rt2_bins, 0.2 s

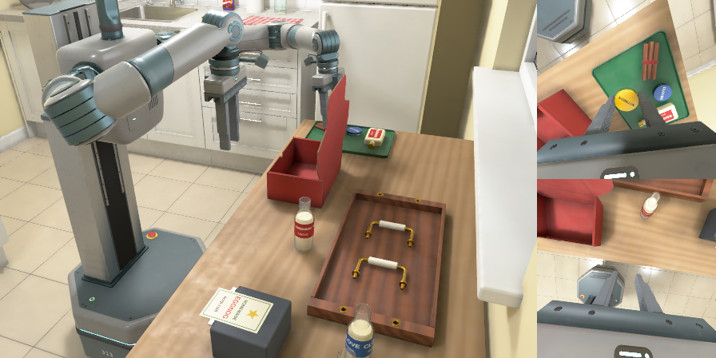R 528 -244 232, 0 1 -100, 0 -100 -1, 40. L 658 287 82, 13 -5 -99, 34 94 0, 52. Base. Camera 966 -1162 714, -30 81 -50, 94 34 -1

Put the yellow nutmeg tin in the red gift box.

0 128 128 128 128 128 128 175 127 113 136 128 128 136 162 128 128 128
